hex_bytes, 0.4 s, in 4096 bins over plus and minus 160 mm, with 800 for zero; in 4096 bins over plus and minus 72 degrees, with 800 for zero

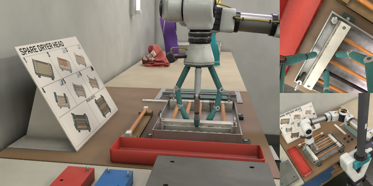R 153 280 964, 0 100 -1, 20 1 98, 54, tips 0 -34 199, 29 17 199, -29 17 200. Camera 325, 0 21 98, 100 0 0

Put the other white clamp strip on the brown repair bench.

800801800800800800BFB8008648017A87D57F785E7C67FF
